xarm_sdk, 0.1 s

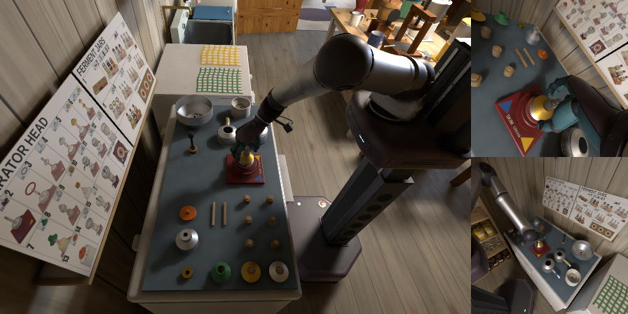R 486 -7 116, 3 0 -100, 87 49 2, 66, tips 15 5 125, 24 86 125, 7 86 126, -10 40 64, -22 39 58. Base. Camera 562 585 801, -4 -64 -77, -100 1 4
arm.set_servo_cartesian([485.6, -6.5, 116.1, 178.7, 0.7, 119.2])
arm.set_gripper_position(581)
arm.move_thumb(14.6, 5.4, 124.7)
arm.move_index(23.6, 86.2, 125.3)
arm.move_middle(6.7, 85.8, 125.6)
arm.move_ring(-10.0, 40.0, 64.5)
arm.move_little(-21.8, 38.8, 58.4)
base.move(0.0, 0.0, 0.0)

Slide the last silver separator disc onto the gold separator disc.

arm.set_servo_cartesian([485.7, -5.4, 154.5, 178.7, 0.7, 119.2])
arm.set_gripper_position(599)
arm.move_index(23.6, 87.8, 125.3)
arm.move_middle(6.6, 88.3, 125.6)
arm.move_ring(-10.0, 40.0, 65.3)
arm.move_little(-21.5, 38.9, 58.6)
base.move(-0.1, 0.2, 0.0)
